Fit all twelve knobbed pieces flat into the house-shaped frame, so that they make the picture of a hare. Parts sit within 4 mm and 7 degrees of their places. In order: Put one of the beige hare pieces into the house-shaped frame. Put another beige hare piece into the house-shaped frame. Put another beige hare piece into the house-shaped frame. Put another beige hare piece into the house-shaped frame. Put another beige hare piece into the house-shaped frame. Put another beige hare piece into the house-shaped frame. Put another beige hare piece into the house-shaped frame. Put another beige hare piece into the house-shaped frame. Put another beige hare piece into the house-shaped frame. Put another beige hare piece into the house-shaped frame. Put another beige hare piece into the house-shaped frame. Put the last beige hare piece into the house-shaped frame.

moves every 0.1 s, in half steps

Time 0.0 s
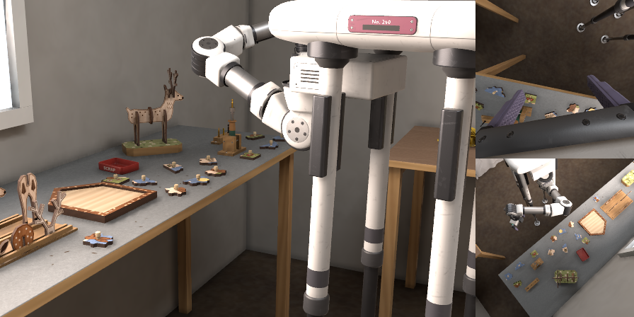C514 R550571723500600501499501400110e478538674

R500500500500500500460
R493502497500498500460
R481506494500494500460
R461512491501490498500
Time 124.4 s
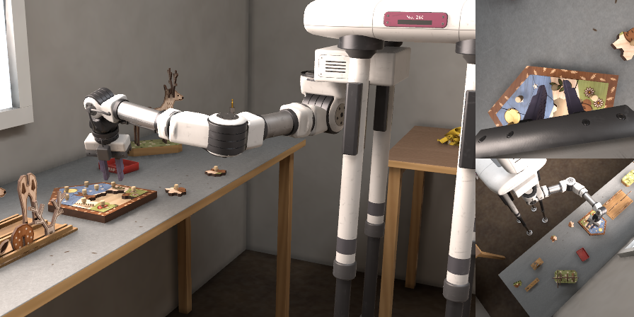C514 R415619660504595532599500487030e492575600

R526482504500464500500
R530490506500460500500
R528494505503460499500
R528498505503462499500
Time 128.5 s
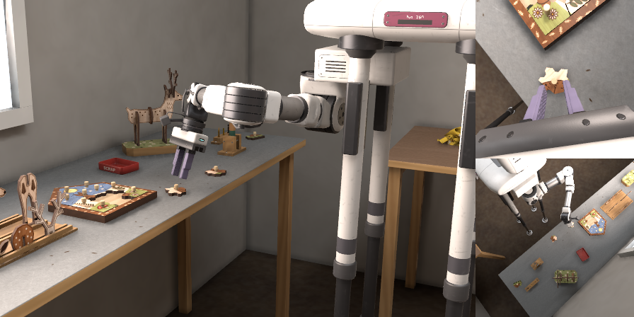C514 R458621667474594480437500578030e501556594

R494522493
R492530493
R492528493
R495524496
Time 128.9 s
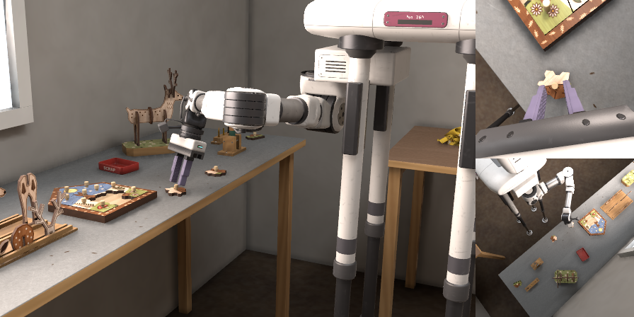C514 R457626665474595480437500578030e501559593

R497516497
R498510499
R498506499
hold
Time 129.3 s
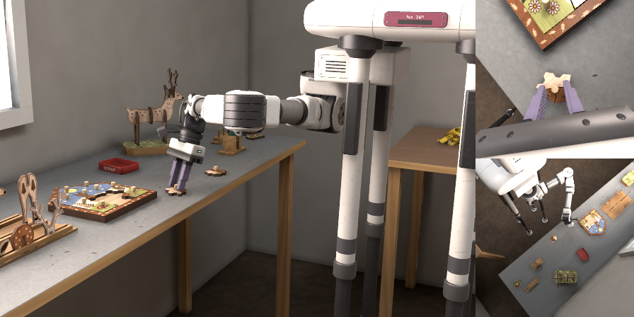C514 R456628665474594480437500578030e501560593

hold
hold
R500500500500500500470
hold
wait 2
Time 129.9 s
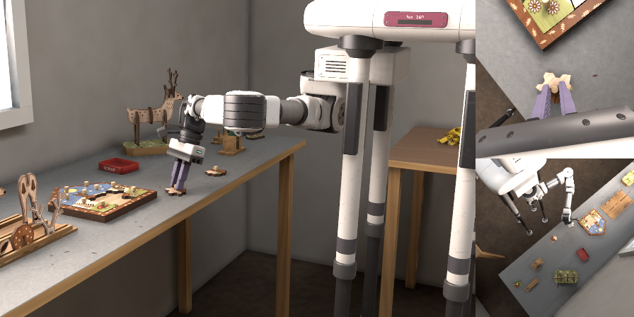C514 R456628665474594480437500578011e501560593

hold
hold
R500492500
R500478500
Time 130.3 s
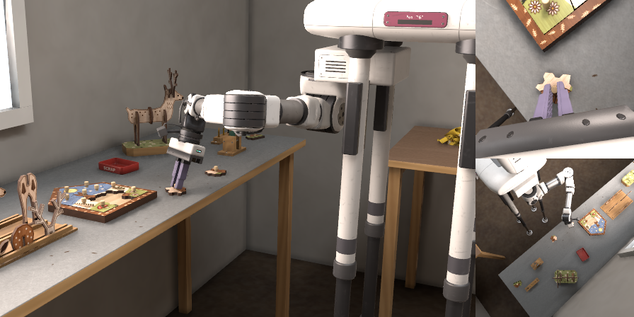C514 R456628665474595480437500578010e501560593

R498466499500506500500
R493460495500516500500
R484460491500526500500
R475464488500534500500
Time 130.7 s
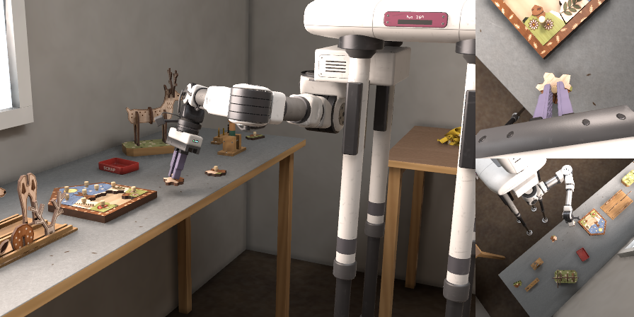C514 R454620664472595483448500585010e504557591

R470472488500540500500
R469478485500542500500
R469482485500542500500
R469486485500540500500
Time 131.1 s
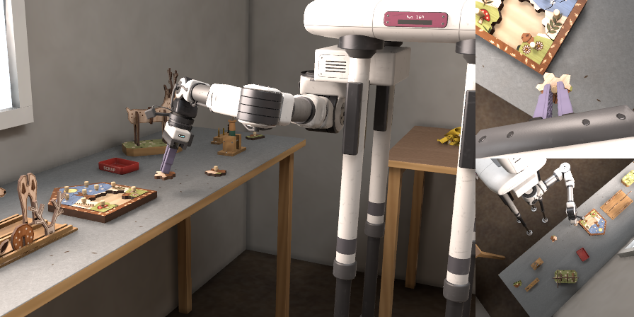C514 R449616661469595491471500596010e509557588

R470488488499540502500
R470492488499540502500
R471492486499542502500
R471494486500542500500
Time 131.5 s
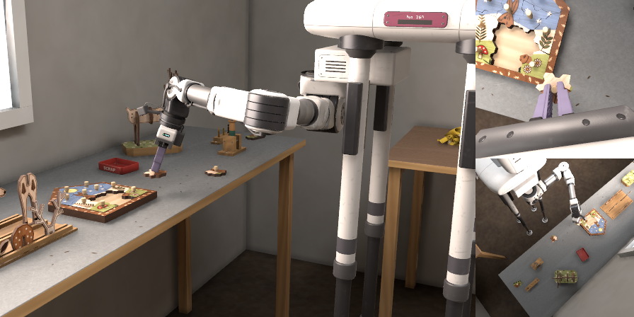C514 R442614658467594501503500600010e513559585

R472496489500542500500
R472498489500540500500
R473498487500540500500
R473500487500540500500
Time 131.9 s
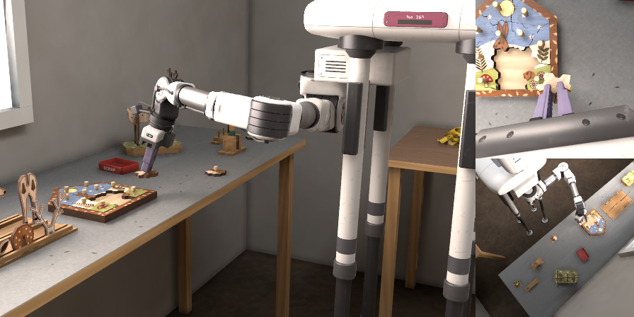C514 R436613656469595510531500595010e515562584

R473500487499542502500
R470500488499542502500
R470500488500542500500
R470500488500540500500
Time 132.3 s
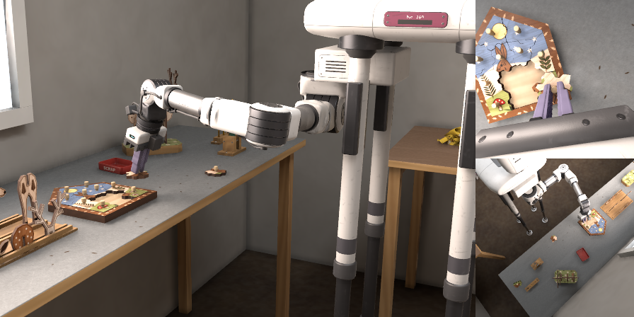C514 R431613653474595519558500582010e514566584

R469502485500540500500
R467502485500540500500
R466502484500542500500
R464502483499542502500
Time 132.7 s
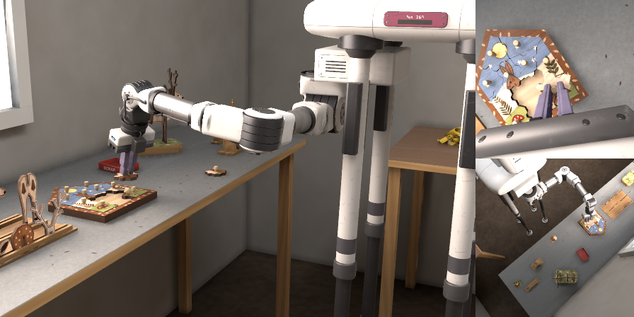C514 R425613651480595525576499565010e510570585

R463504485499538502500
R465506486500534500500
R470510488500528500500
R479514489500518500500
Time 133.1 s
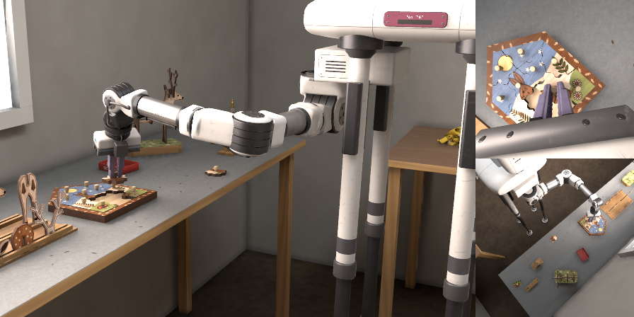C514 R417615647487594530590499543010e505572589

R488518493497510501500
R495516496
R500510500
R500504500
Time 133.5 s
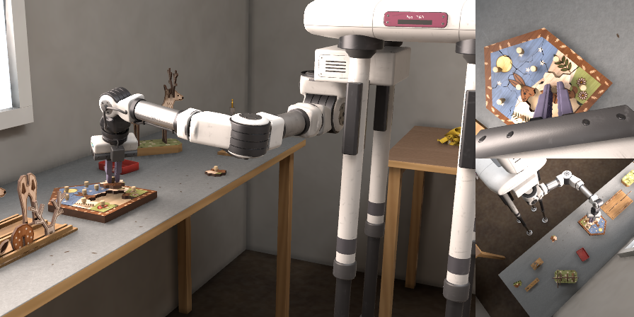C514 R416617647487595530592500540010e503573590

R500502500
hold
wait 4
R500498500
hold
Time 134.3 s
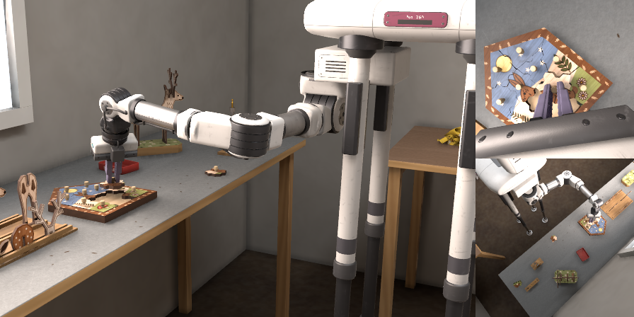C514 R416618647487595530592500540010e503574590

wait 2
R500502500
R500508500501502498500
R500512500
R500512500
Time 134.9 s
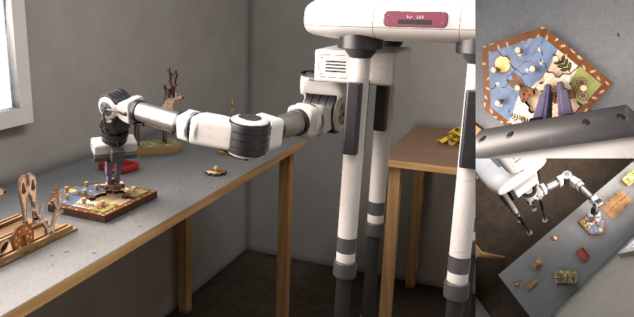C514 R416619647488595530592499539010e503574590

R500512500
R502512501
R500514500
R500514500
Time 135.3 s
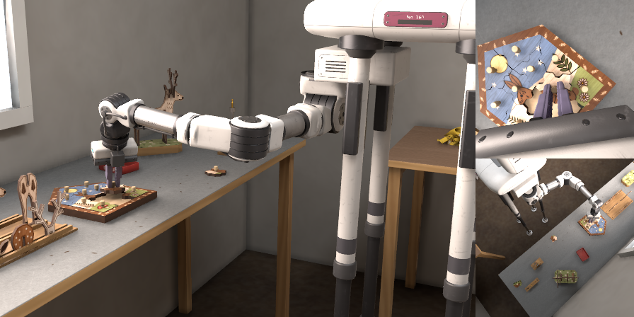C514 R416621647488595530592499539010e503575590

R500512500
R500510500
R500510500
R502510501
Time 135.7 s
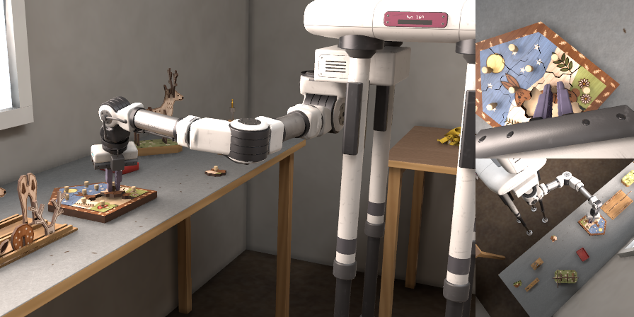C514 R416623647488595530592499539010e503577590

R502508501
hold
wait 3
R500498500500500500520
hold
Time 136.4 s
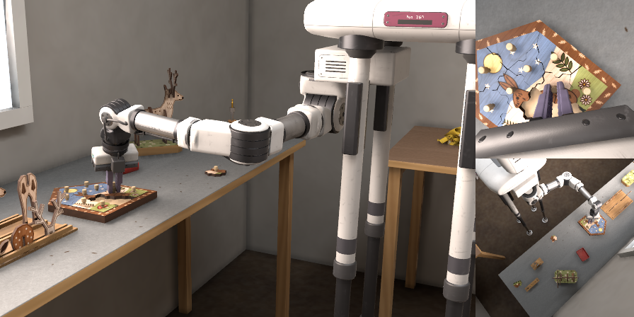C514 R416625647488595530592499539010e504577590

hold
hold
hold
hold
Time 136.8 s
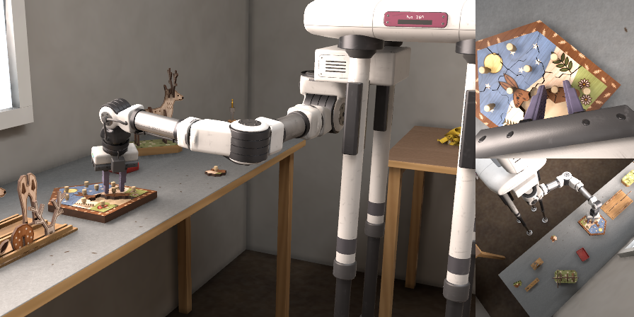C514 R416624647488595530592499539030e504577590

R500498500
R500488500
R502474501
R516462515499494502500
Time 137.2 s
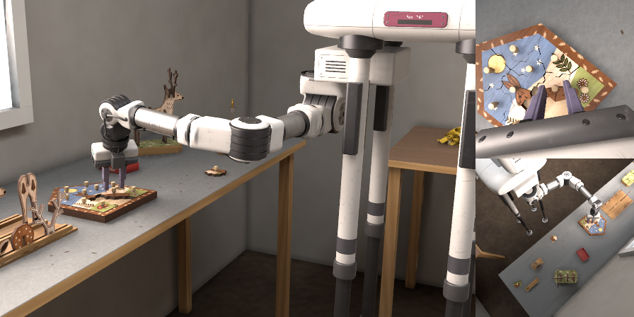C514 R417621647488595530592499540030e504576590

R533460531500488500500
R554468552500478500500e521486485
R568476566502472501500
R576486574502466501500
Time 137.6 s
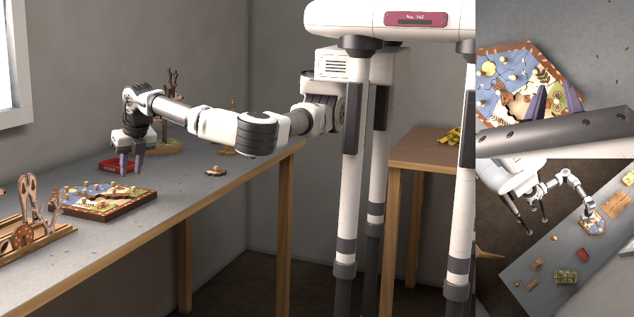C514 R426615656483595528586500552030e507572587

R577490572500464500500
R574494569501462498500
R571496565501462498500
R567498564501462498500
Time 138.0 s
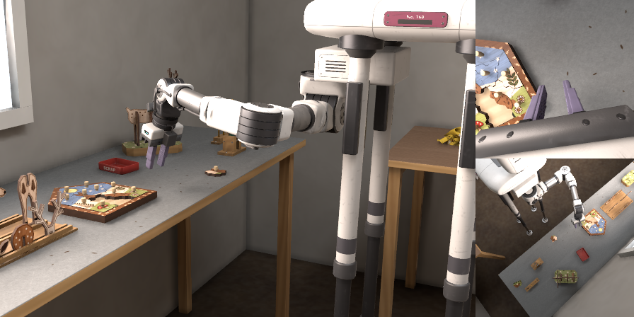C514 R443614672476595522567500574030e509567586

R567498564500462500500
R565500563500460500500
R565500563503460499500
R565500563503460499500
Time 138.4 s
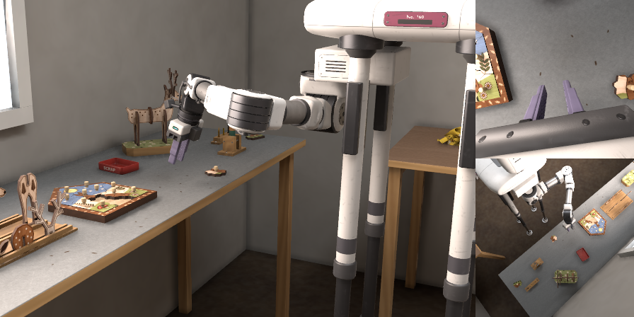C514 R456614685471594515544500590030e504560591

R567502564501462498500
R570504567501462498500
R571506570501460498500e430474577
R577508572500462500500
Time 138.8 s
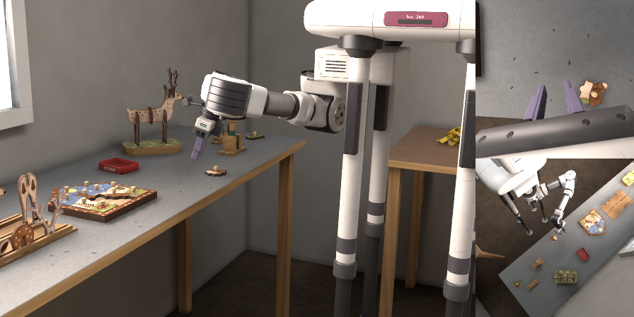C514 R470615699468595506518500598030e492553603

R578510573500464500500
R572512568501470498500
R560514559501478498500
R537518541501486498500
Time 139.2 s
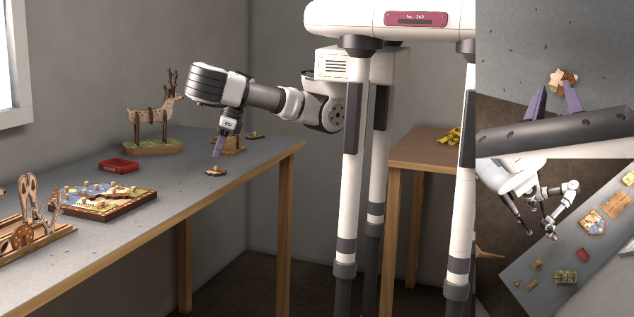C514 R483617710467594500501500600030e479549624

R519522523500492500500
R503518508
R499512502
hold
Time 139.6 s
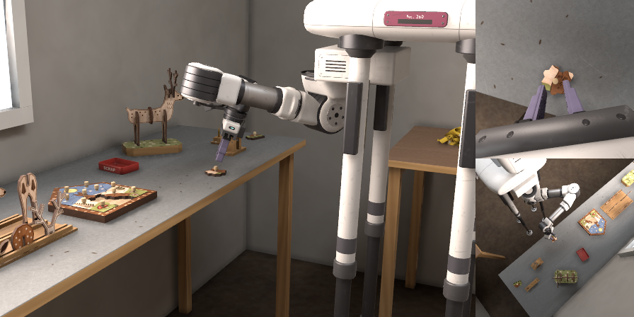C514 R485620713467594499497500600030e476550630

hold
hold
R496512500
R491524501
R491532501
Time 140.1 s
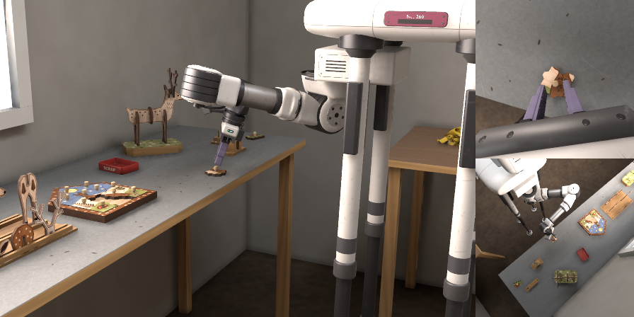C514 R484624714467594499497500600030e476551630

R491530501
R494524500
R494516500
R498508499
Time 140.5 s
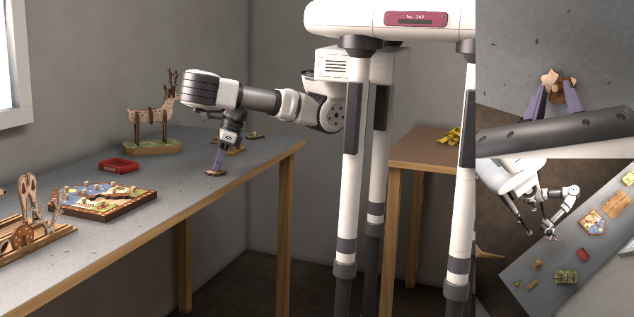C514 R482628714467595499497500600030e475554630

R498504499
R500502500
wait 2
R500500500500500500470
hold
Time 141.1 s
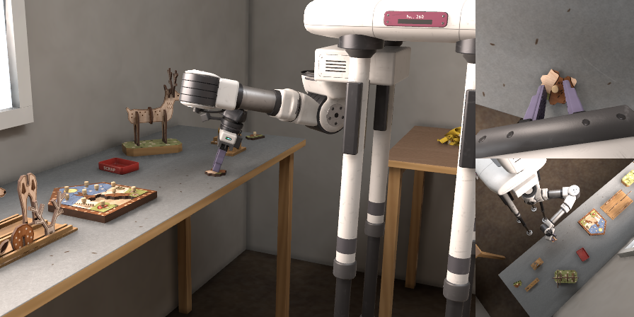C514 R482628714467594499497500600030e475554630

hold
hold
hold
hold
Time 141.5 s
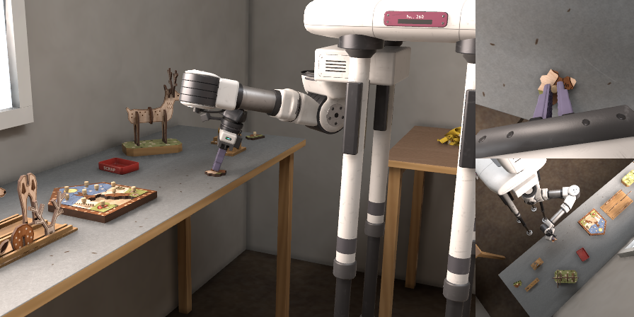C514 R482628714467594499497500600010e475554630

R500494500
R500480500
R492464493
R480452479
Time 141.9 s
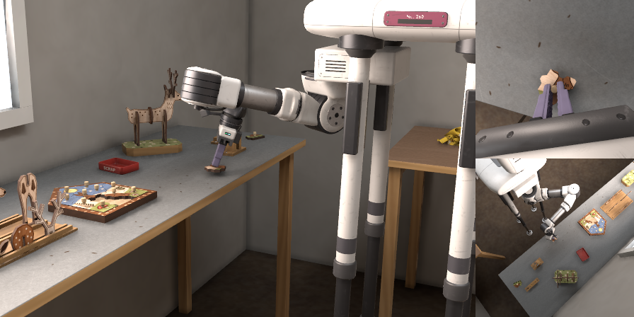C514 R481623713467594499497500600010e476552629

R461450458500498500500
R442452440500496500500
R431460426500496500500
R426468421500496500500
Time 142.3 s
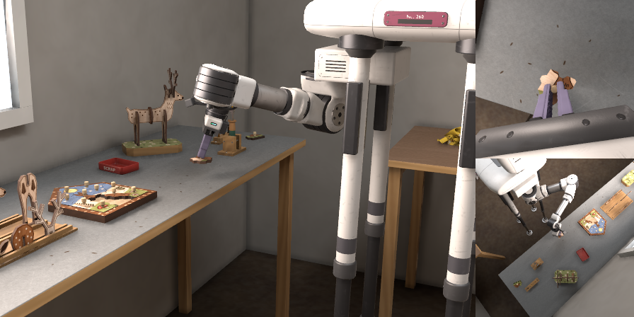C514 R472615702468595499495500600010e485549614

R424476417500496500500
R423480419500494500500
R424486417499494502500
R424490417499494502500
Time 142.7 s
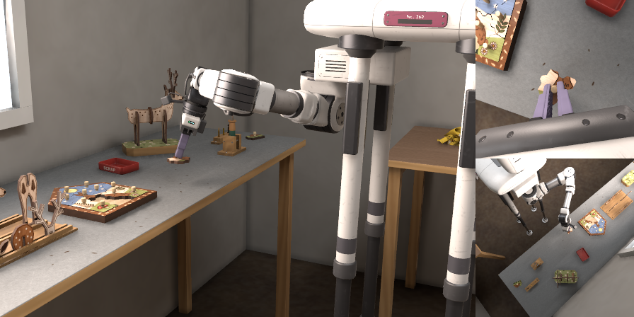C514 R456611686468595498492500600010e496550600

R422494416499494502500
R422498416500494500500
R422502416500494500500e526522474
R424502417499494502500
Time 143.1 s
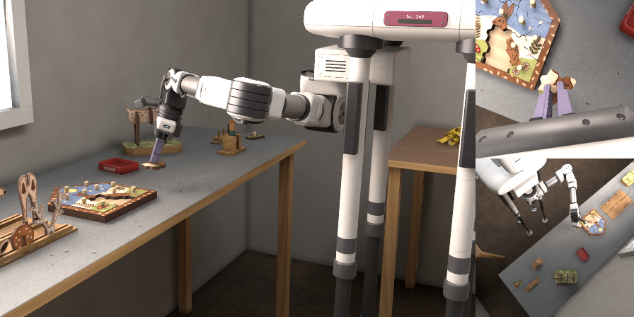C514 R439610666468595497487499599010e504554592

R423504419
R424506417499496502500
R424508417500496500500
R424510417500494500500
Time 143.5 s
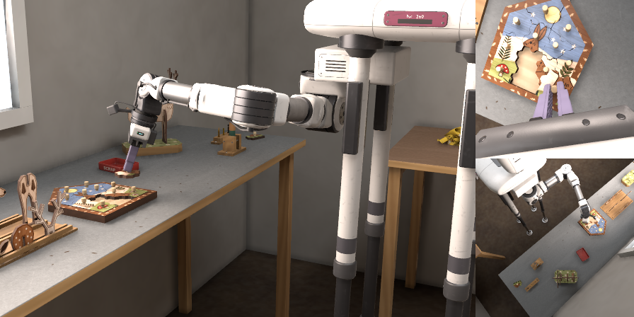C514 R423612649468595496485499599010e506557590

R428512423
R436514433497496501500
R452516448
R468518468
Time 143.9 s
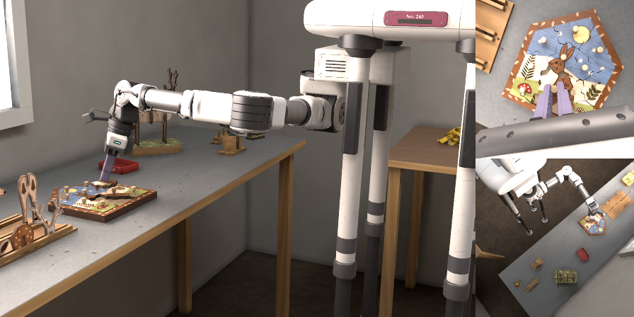C514 R411615637468595494482500598010e505560590

R482518482
R492514493
R499510497
hold
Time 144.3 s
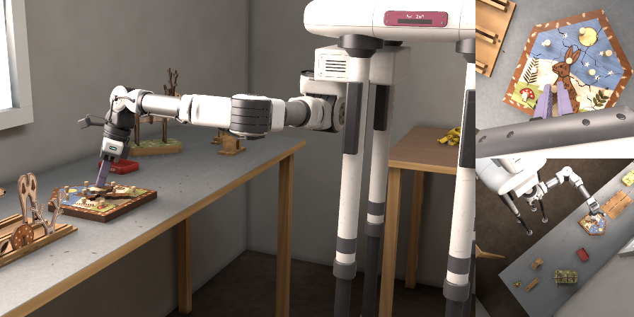C514 R410617635468595494482500598010e504562590

hold
R499500502
hold
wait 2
R500502500
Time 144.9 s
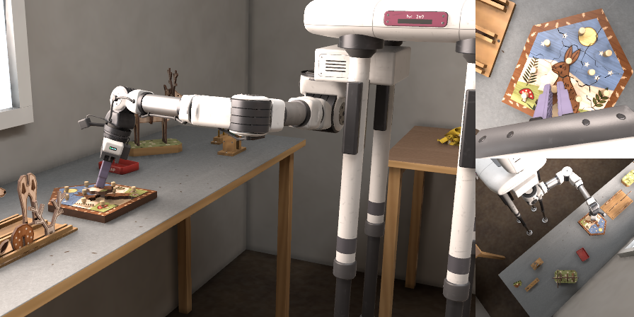C514 R410618635468595494482500598010e504562590

R500508500
R500512500
R500512500
R502512501
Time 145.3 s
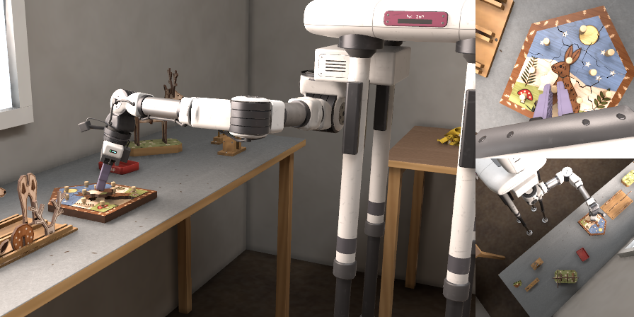C514 R410620635468595494482500598010e504563590

R502512501
R500512500
R498512499
R500512500
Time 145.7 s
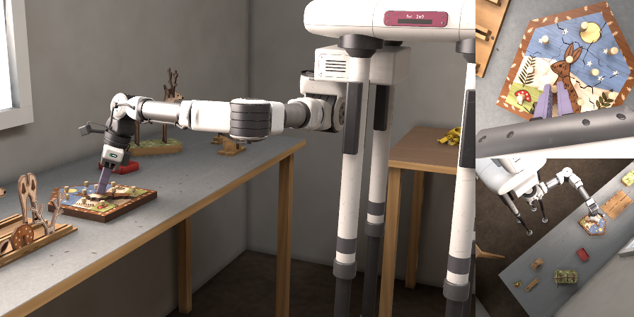C514 R410622635468595494482500598010e504564590

R500512500
R500512500
R498510499
R497506501
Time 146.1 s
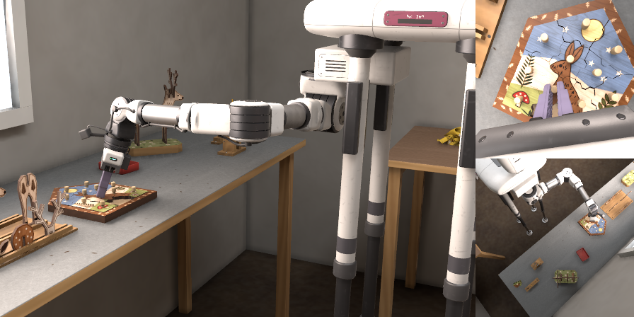C514 R410624635468595494482500598010e504565590

R499504502
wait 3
R500500500500500500520
hold
hold
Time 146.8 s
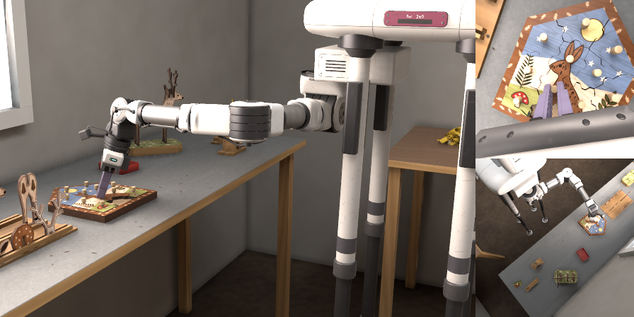C514 R410625636468595494482500598010e504566590

hold
hold
hold
R500494500
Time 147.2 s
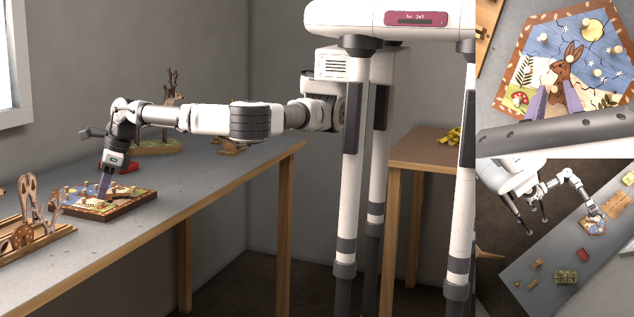C514 R410625636468595494482500598030e504566590

R500480500
R509468506
R528462522500502500500
R549464544500506500500
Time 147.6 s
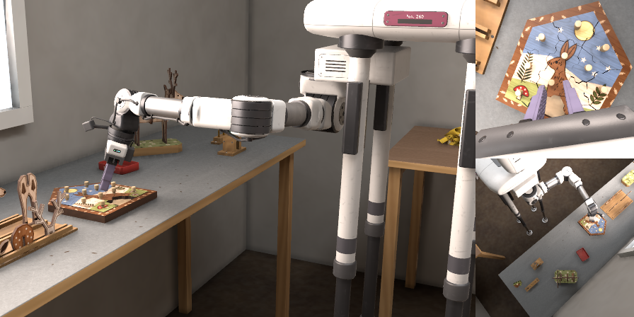C514 R413618638468594494483500599030e505563590

R568470562500508500500
R581476572500510500500
R587480574500510500500
R586482576502510501500
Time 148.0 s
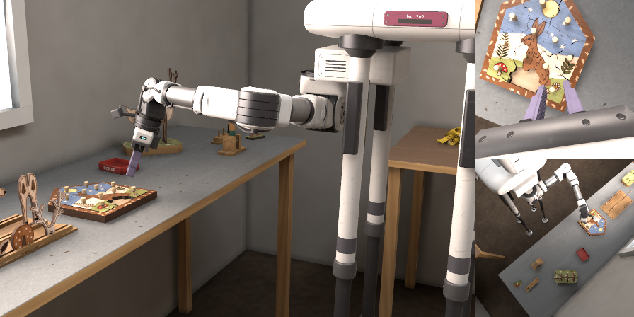C514 R429614653467594496490500599030e508558588

R585484578502512501500e504492500
R584488580500514500500
R584488581500514500500
R582490585500514500500
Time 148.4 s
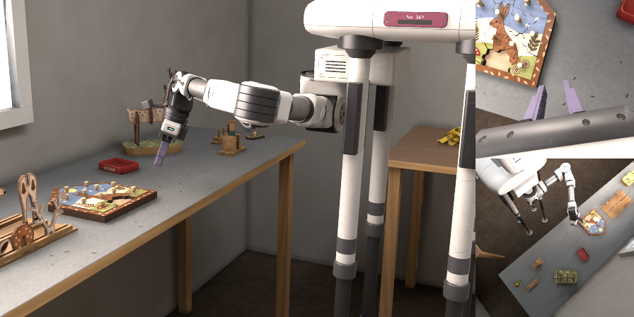C514 R446611669466594500499500600030e508555589

R579492586501516498500
R576492589501516498500
R573492592500516500500
R572494594502516501500
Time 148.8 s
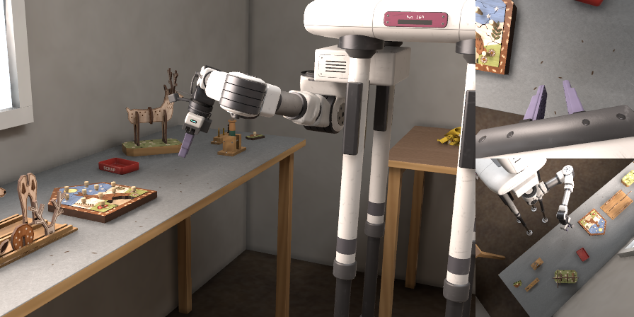C514 R460609685466594503509500600030e500551596

R570494593502518501500
R568496594500518500500
R565496595500518500500
R564498597500518500500
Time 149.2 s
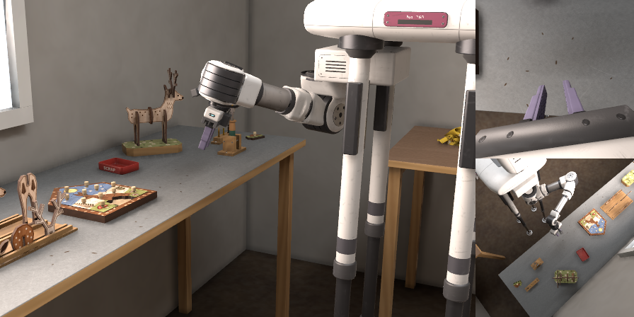C514 R473608704466594507521500598030e488547610

R564498597502518501500
R563498599502518501500
R561498600502518501500
R559498599500518500500
